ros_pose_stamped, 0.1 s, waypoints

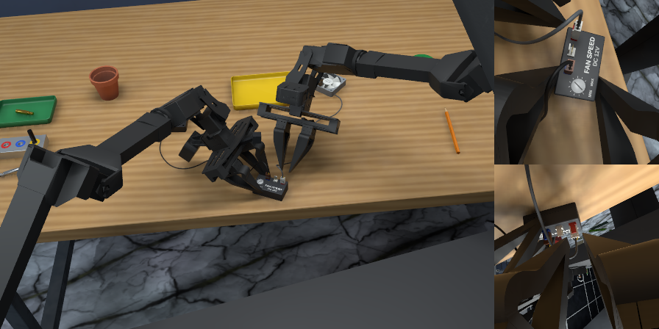R 409 -50 853, -59 45 -67, -61 -79 0, 14. L 414 -1 818, -38 -46 -80, -77 64 0, 34. Camera -244 165 1567, 68 -15 -72, -26 -96 -5
right_pose: {position: {x: 0.4088, y: -0.0503, z: 0.8525}, orientation: {x: -0.865, y: 0.295, z: 0.383, w: 0.131}}
right_gripper: {position: 0.0143}
left_pose: {position: {x: 0.4137, y: -0.0006, z: 0.8180}, orientation: {x: 0.403, y: -0.860, z: 0.134, w: 0.283}}
left_gripper: {position: 0.0339}

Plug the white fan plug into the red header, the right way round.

right_pose: {position: {x: 0.4174, y: -0.0658, z: 0.8742}, orientation: {x: -0.860, y: 0.300, z: 0.388, w: 0.139}}
left_pose: {position: {x: 0.4129, y: -0.0011, z: 0.8181}, orientation: {x: 0.403, y: -0.862, z: 0.131, w: 0.279}}
left_gripper: {position: 0.0483}
